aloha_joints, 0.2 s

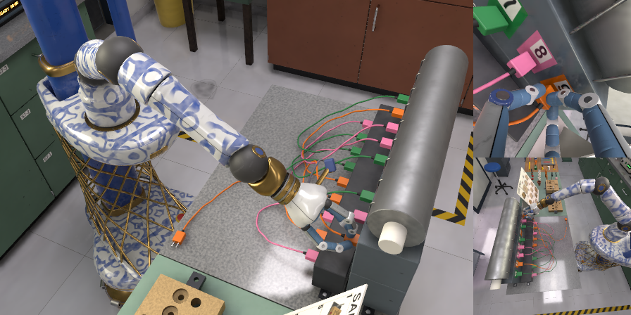R joints 12 53 27 71 40 10 -6, 821 137 968, 74 40 -54, 64 -68 37, 10, tips 0 -19 145, 0 0 137, -16 10 145. Torso joints 494. Base. Camera 1103 -331 1754, -55 40 -73, 64 77 -6
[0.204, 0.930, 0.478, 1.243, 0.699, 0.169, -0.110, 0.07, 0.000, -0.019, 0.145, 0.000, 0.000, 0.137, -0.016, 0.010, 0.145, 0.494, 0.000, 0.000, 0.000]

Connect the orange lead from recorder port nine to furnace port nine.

[0.209, 0.937, 0.490, 1.242, 0.699, 0.161, -0.118, 0.07, 0.000, -0.020, 0.145, 0.001, 0.000, 0.137, -0.017, 0.010, 0.145, 0.494, 0.000, 0.000, 0.000]
